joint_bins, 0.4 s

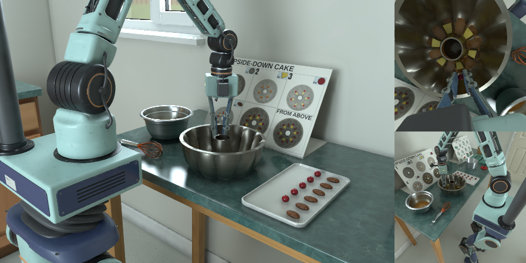R joints -12 27 -20 113 13 42 119, 473 -36 82, 0 0 -100, -71 71 0, 17. Torso joints 380. Base. Camera -386 -697 473, 71 62 -34, 66 -75 0

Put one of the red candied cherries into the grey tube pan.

133 140 133 131 136 113 122 41 128 128 128 128
